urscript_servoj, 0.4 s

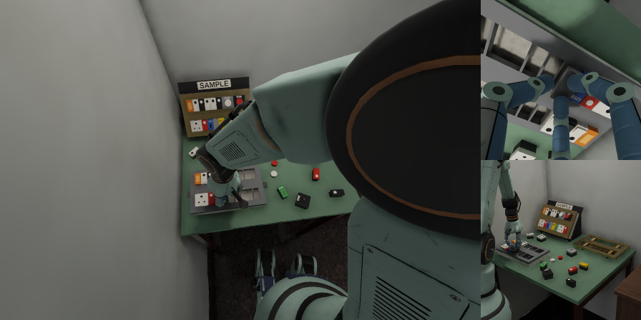R joints -47 19 123 -14 32 -47, 246 293 72, -1 0 -100, -27 96 0, 18, tips 0 -17 146, 14 8 146, -15 9 145. Torso joints 215. Base. Camera 41 219 666, 49 7 -87, 13 -99 0
servoj([-0.8239, 0.3288, 2.1469, -0.2373, 0.5650, -0.8244])
rq_move(223)
set_thumb([0.000, -0.017, 0.146])
set_index([0.014, 0.008, 0.146])
set_middle([-0.015, 0.009, 0.145])
set_torso([0.215])
set_base([0.000, 0.000, 0.0000])

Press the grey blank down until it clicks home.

servoj([-0.8177, 0.3780, 2.1501, -0.2573, 0.5156, -0.8017])
rq_move(218)
set_thumb([0.000, -0.018, 0.147])
set_index([0.017, 0.009, 0.147])
set_middle([-0.016, 0.009, 0.146])
